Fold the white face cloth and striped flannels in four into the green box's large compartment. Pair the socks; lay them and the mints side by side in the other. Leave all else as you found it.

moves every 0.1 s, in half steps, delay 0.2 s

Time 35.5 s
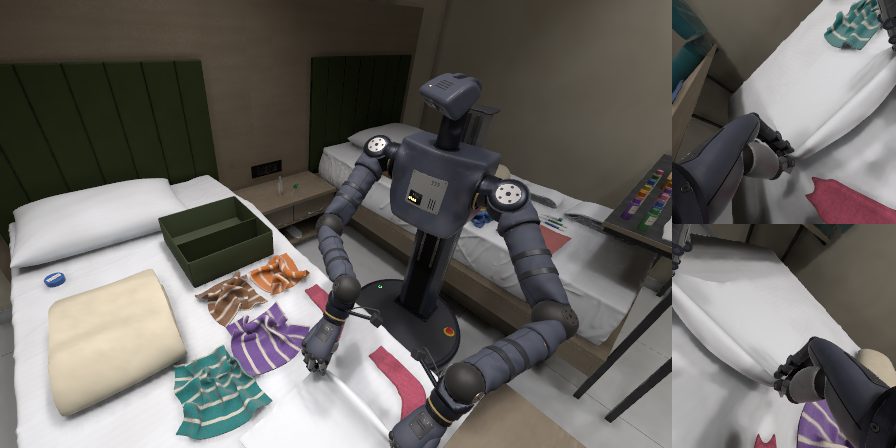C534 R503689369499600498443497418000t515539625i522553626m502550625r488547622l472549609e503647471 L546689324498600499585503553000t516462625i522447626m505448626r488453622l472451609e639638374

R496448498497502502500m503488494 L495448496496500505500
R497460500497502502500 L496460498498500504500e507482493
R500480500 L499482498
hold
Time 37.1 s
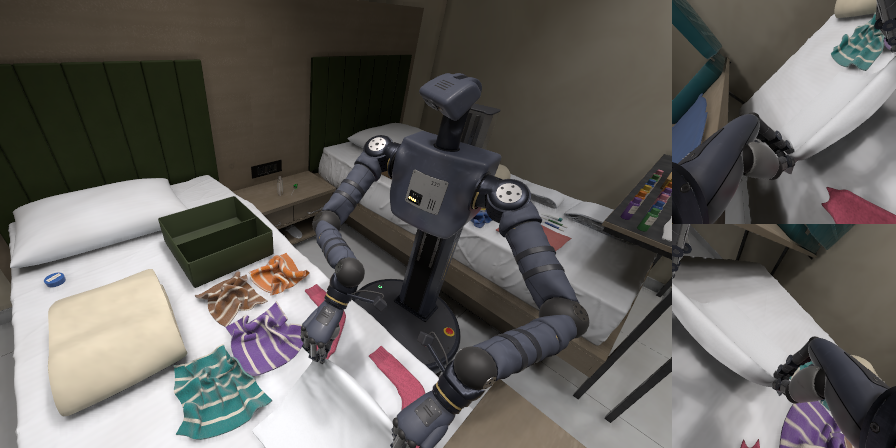C534 R502674368496600493442492419000t518539625i522553626m508551626r488547622l472549609e501644470 L544674323493600496585508551000t516462625i522447626m505448626r488453622l472451609e640633372

hold
hold
R498500501 L498498501
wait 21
R498494501 L500496500
R497476502498500501500 L496478501498502504500
R494458502495502503500 L492458499496502505500
R492448503495502503500 L489448498496502505500
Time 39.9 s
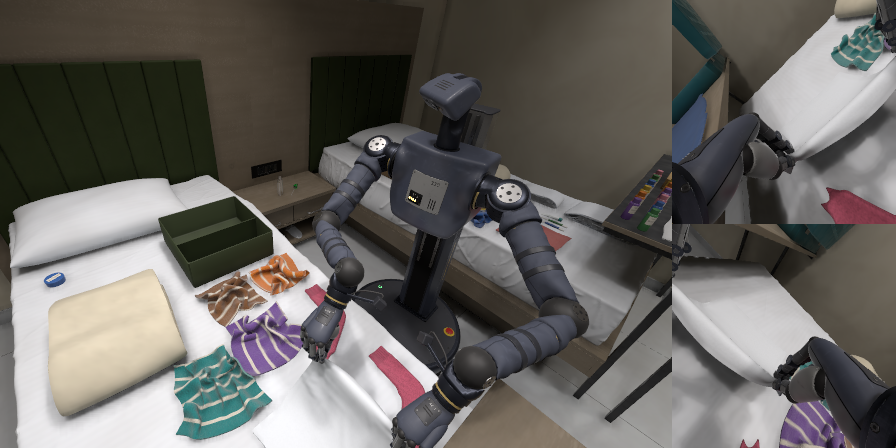C534 R502674368496600493442492419000t518539625i522553626m508551626r488547622l472549609e501644470 L544674323493600496585508551000t516462625i522447626m505448626r488453622l472451609e640633372

R491448501495502503500e485478496 L489446498498502504500
R491448501495502503500 L489448498498502504500
R493450500495502503500 L489448498496502505500
R493448500495502503500 L489450498497504507500
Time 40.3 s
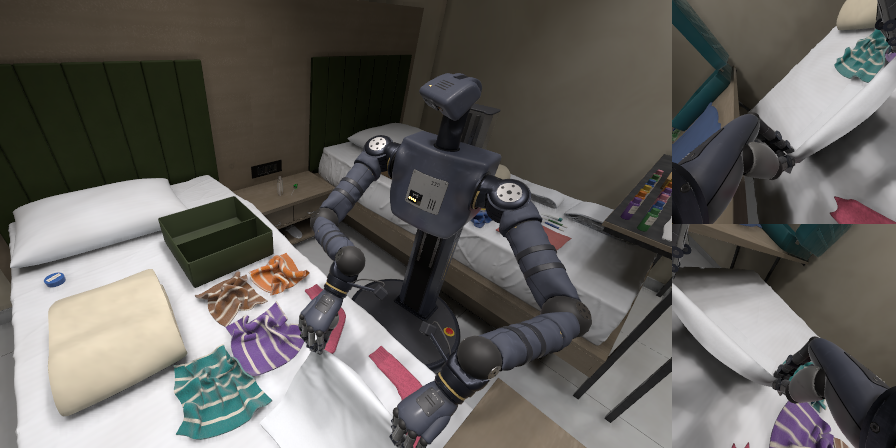C534 R500663369493599490442487420000t518539625i522553626m508551626r488547622l472549609e498640469 L542663323489599494586513550000t516462625i522447626m505448626r488453622l472451609e639630371

R492450503497504502500 L489448498
R495456506 L491458501500502503500t505457475
R496466508 L495466506
R497470510 L496470508
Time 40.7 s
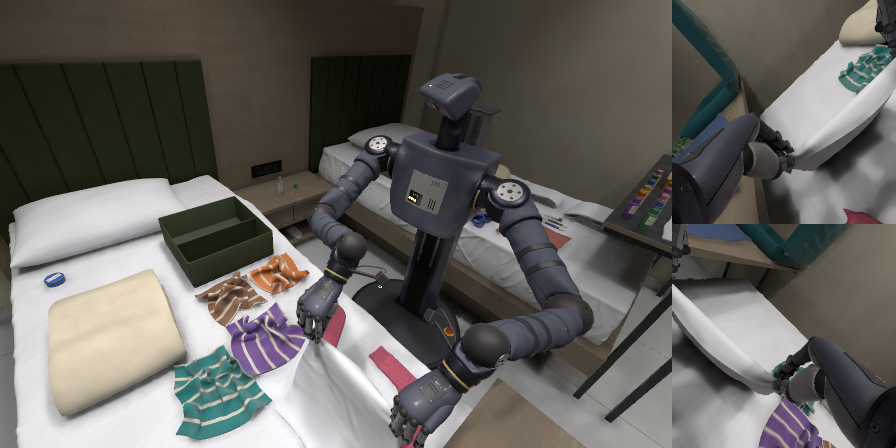C534 R498652369490599486440483422000t518539625i522553626m508551626r488547622l472549609e496636468 L539652322485599492586517548000t516462625i522447626m505448626r488453622l472451609e638627370

R497470510 L496468508
R497470510500502503500 L496470508500502500500
R497470510 L496470508
R497470510500502500500 L496468508
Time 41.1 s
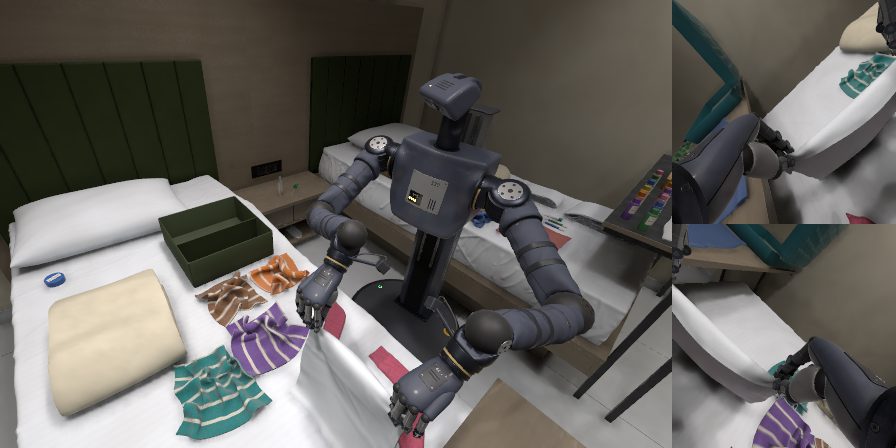C534 R497645371490599486440483422000t518539625i522553626m508551626r488547622l472549609e495634468 L538645324485598492586517547000t517462625i522447626m505448626r488453622l472451609e636625369

R497472510 L496472508
R499482506 L498484504500502500500
L498494501
hold
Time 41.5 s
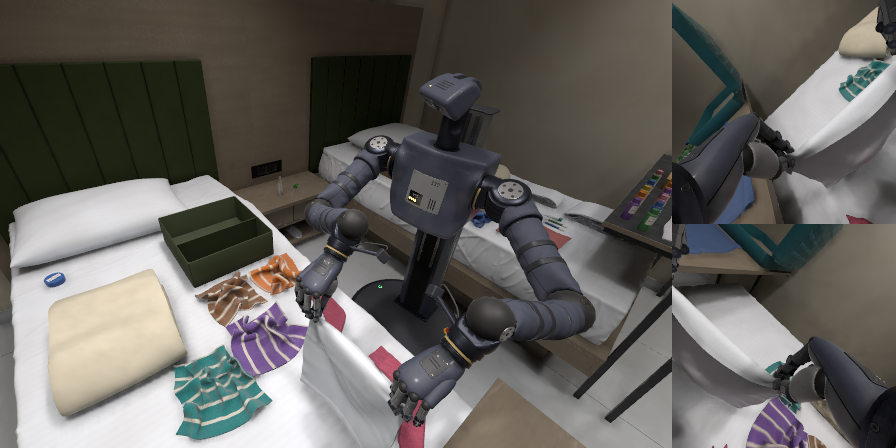C534 R497639373490598486439483423000t518539625i522553626m508551626r488547622l472549609e494631467 L537639325485598492587517547000t517462625i522447626m505448626r488453622l472451609e635623368

L500500500
hold
hold
hold
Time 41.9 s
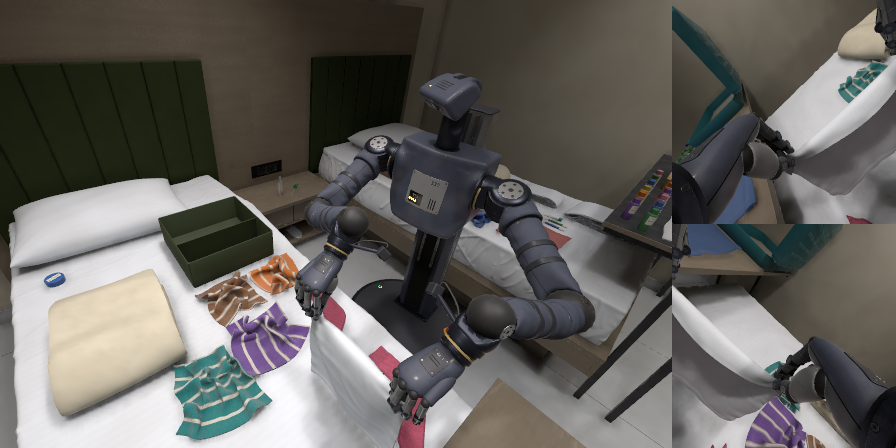C534 R497638373490599486439483423000t518539625i522553626m508551626r488547622l472549609e494631467 L537638325485599492587517546000t517462625i522447626m505448626r488453622l472451609e635623368

hold
hold
hold
hold
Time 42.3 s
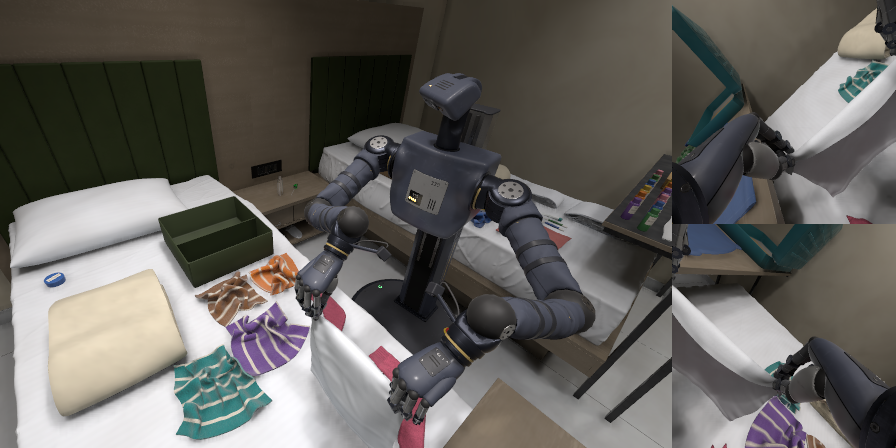C534 R497638373490599486439483423000t518539625i522553626m508551626r488547622l472549609e494631467 L537638325485599492587517546000t517462625i522447626m505448626r488453622l472451609e635623368

hold
hold
hold
hold
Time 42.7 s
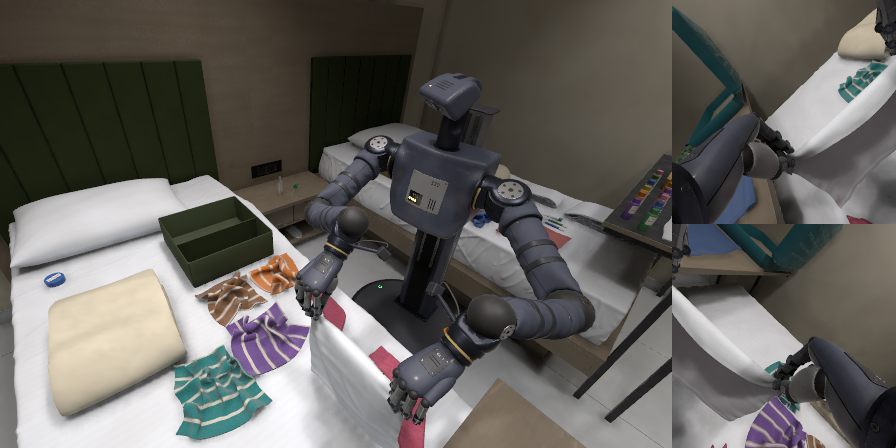C534 R497638373490599486439483423000t518539625i522553626m508551626r488547622l472549609e494631467 L537638325485599492587517546000t517462625i522447626m505448626r488453622l472451609e635623368

hold
hold
hold
hold
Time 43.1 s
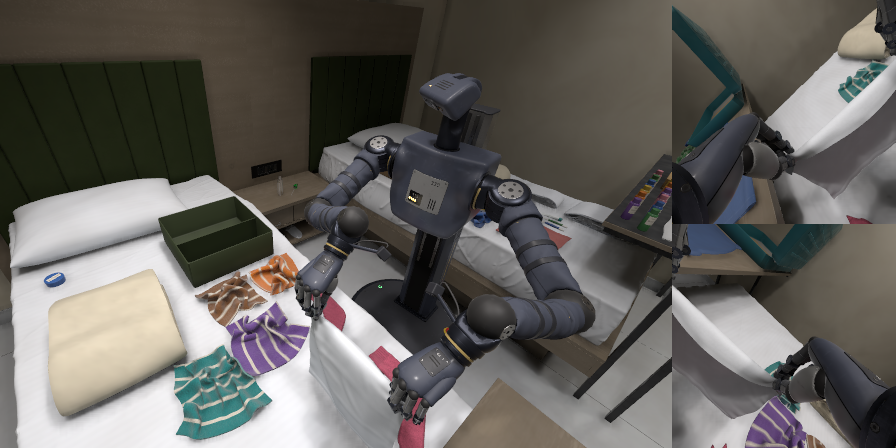C534 R497638373490599486439483423000t518539625i522553626m508551626r488547622l472549609e494631467 L537638325485599492587517546000t517462625i522447626m505448626r488453622l472451609e635623368

hold
hold
hold
hold
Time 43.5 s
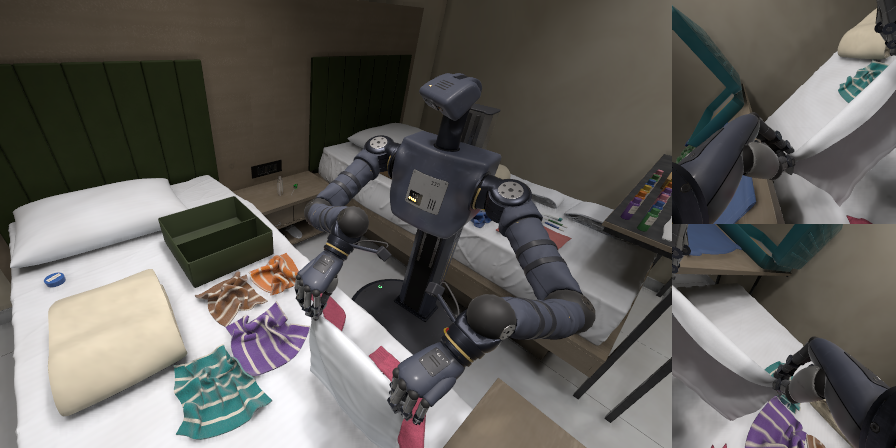C534 R497638373490599486439483423000t518539625i522553626m508551626r488547622l472549609e494631467 L537638325485599492587517546000t517462625i522447626m505448626r488453622l472451609e635623368

hold
hold
hold
hold
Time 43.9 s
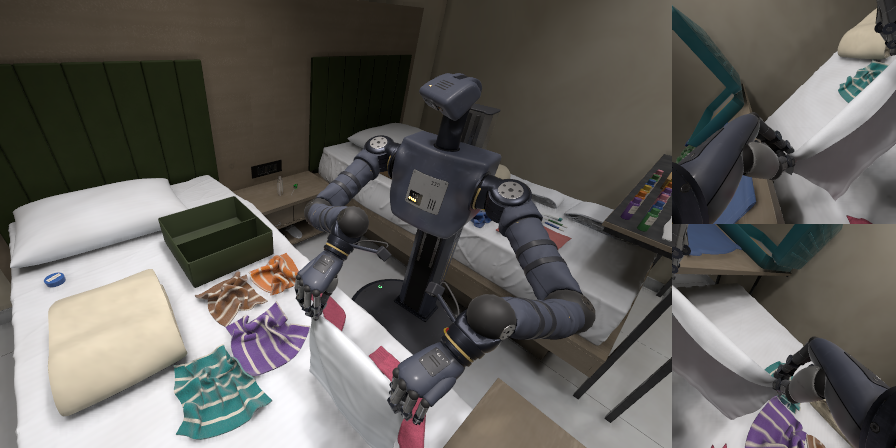C534 R497638373490599486439483423000t518539625i522553626m508551626r488547622l472549609e494631467 L537638325485599492587517546000t517462625i522447626m505448626r488453622l472451609e635623368

hold
hold
hold
hold
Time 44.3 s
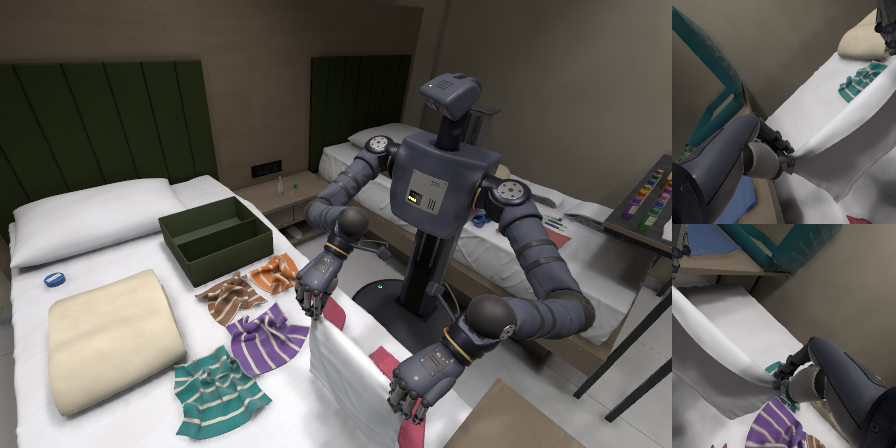C534 R497638373490599486439483423000t518539625i522553626m508551626r488547622l472549609e494631467 L537638325485599492587517546000t517462625i522447626m505448626r488453622l472451609e635623368

hold
hold
hold
hold
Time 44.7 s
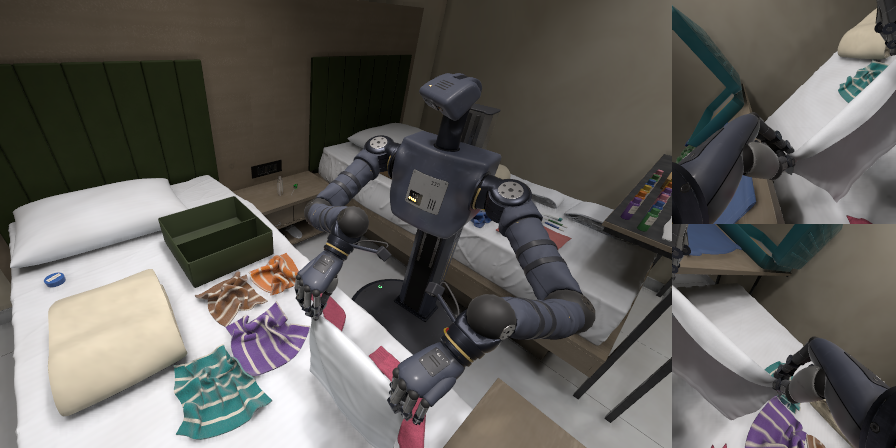C534 R497638373490599486439483423000t518539625i522553626m508551626r488547622l472549609e494631467 L537638325485599492587517546000t517462625i522447626m505448626r488453622l472451609e635623368

R496508498 L496508498
R492516496 L494516495
R491520494 L491520494
R490520493 L490518493
R488520489498500501500 L488518489497500502500
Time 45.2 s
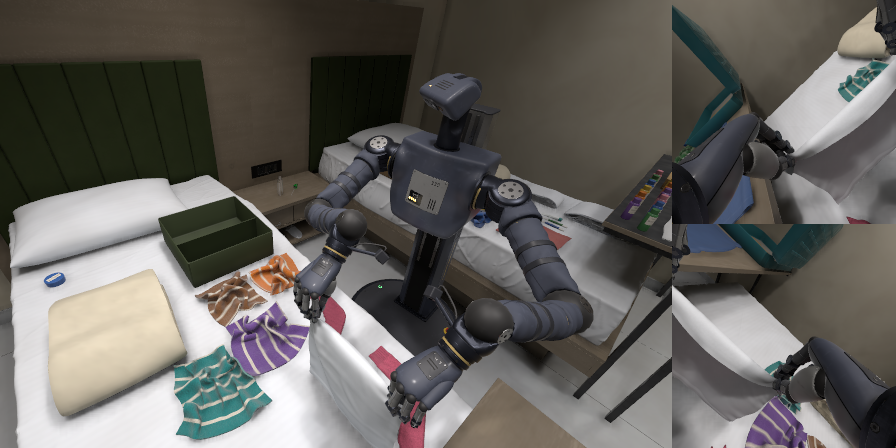C534 R496640372490599487439483423000t518539625i522553626m508551626r488547622l472549609e494632467 L536640325485599492587517546000t517462625i522447627m505448626r488453622l472451609e634623368

R484518487497500502500 L484520484
R482518485495500503500e496500505 L481520484498500504500
R480520485495500503500 L480520485498500504500
R480520485495500503500 L482520485496500505500
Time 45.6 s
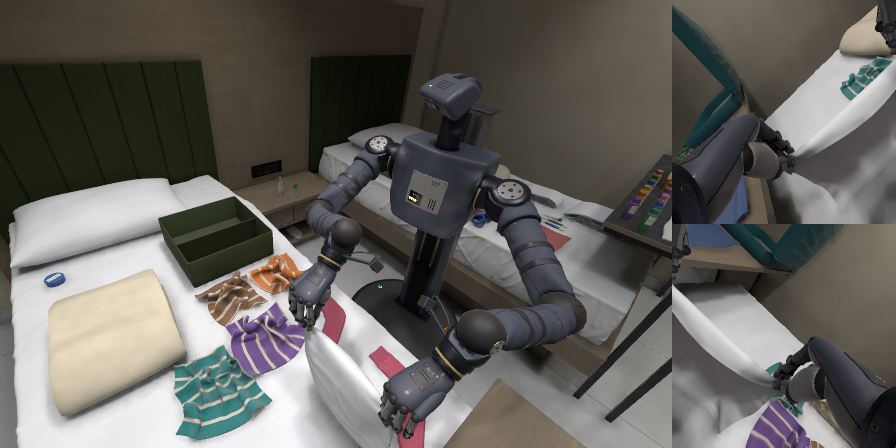C534 R493645369489598485439481423000t518539625i522553626m508551626r488547622l472549609e494633468 L533645322483598491587519546000t517462625i522447627m505448626r488453622l472451609e632625368

R481520484497500502500 L482520485
R483520483497500502500 L481518484498500504500
R481520484495500503500 L480520482496500505500
R478526483493500505500 L480526482496498505500
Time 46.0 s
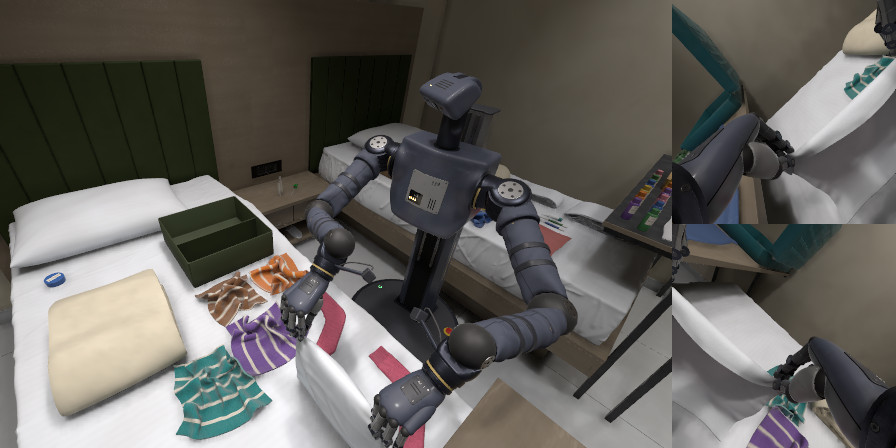C534 R489649366487598483440478423000t518539625i522553626m508551626r488547622l472549609e494633469 L529649319481598490586522545000t517462625i522447627m505448626r488453622l472451609e628627369

R477532482493500505500 L479530481497498507500
R477534482493500505500 L476534480496500508500
R475534481493500505500 L476536480495500506500
R475534481493502505500 L476534480496500505500
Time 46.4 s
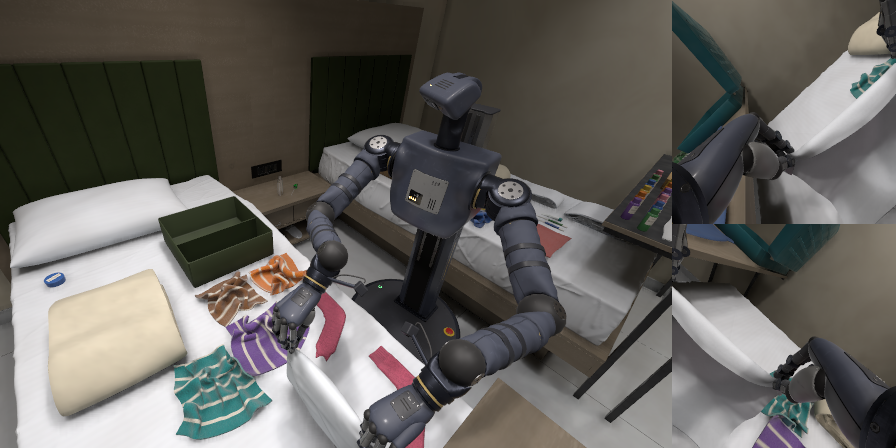C534 R483655362484596479441473424000t518539625i522553627m508551626r488547622l472549609e495635469 L524655314476596488585527545000t517462625i522447627m505448626r488453622l472451609e624629370

R475534481493502505500 L476534480497500507500
R476534480493500505500 L476534480496500508500
R477534482493500505500 L476534480495500506500
R477534482493500505500 L476532480495500506500
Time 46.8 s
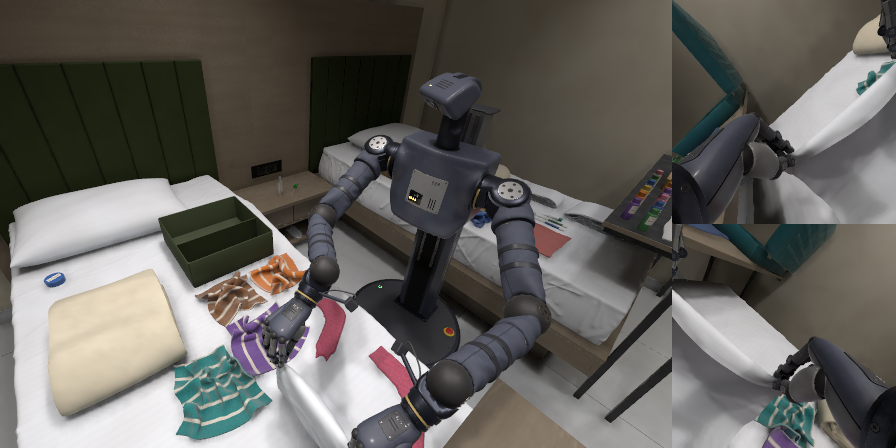C534 R478663357480595475441468426000t518539625i522553627m508551626r488547622l472549609e497637468 L518663310472595486584532544000t517462625i522447627m505448626r488453622l472451609e618632372

R476534480493500505500 L476532480496500508500
R476534480493500505500 L476534480496500508500
R476532480493500505500e507488485 L476534480497500507500
R476532480495500506500e506480481 L475532478496500505500
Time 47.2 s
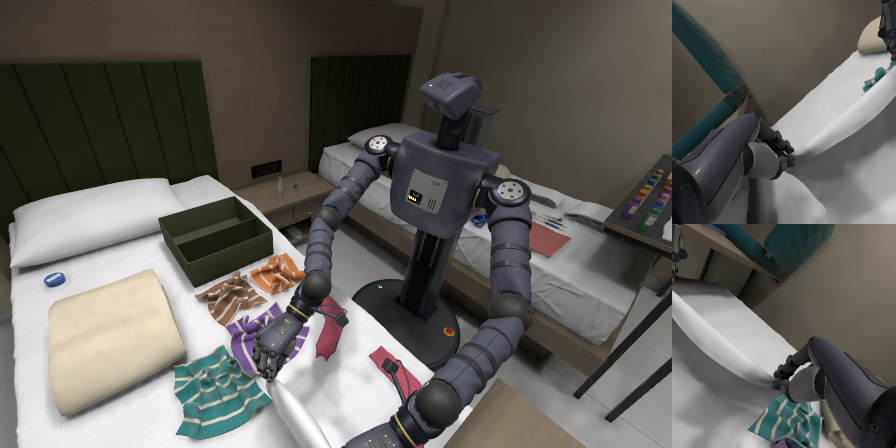C534 R473671353478593471442463427000t518539625i522553627m508551626r488547622l472549609e500637466 L512670305467593483582538543000t517462625i522447627m505448626r488453622l472451609e610634374

R477530482493500505500e512480479 L477530482495498506500
R486518490 L488520489
R496506498498500501500 L498508497498500501500
R500498500
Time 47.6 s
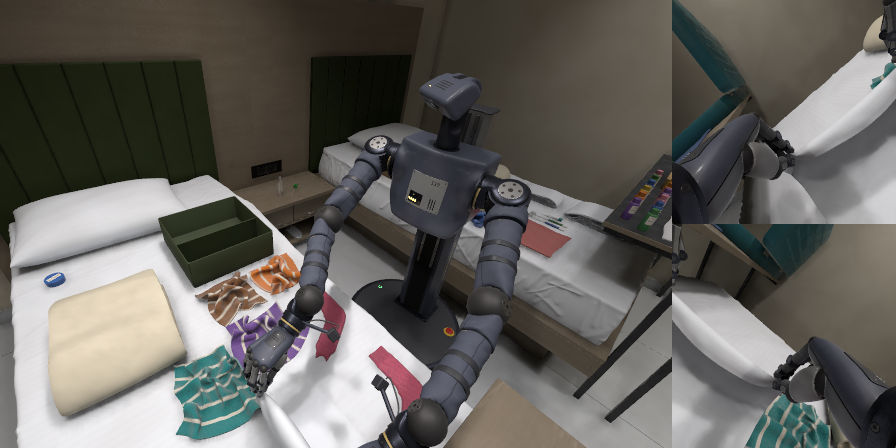C534 R468677349475591467444459428000t518539625i522553627m508551626r488547622l472549609e502634462 L508676301463591481580542543000t517462625i522446627m505448626r488453622l472451609e598632378

hold
hold
hold
hold
hold
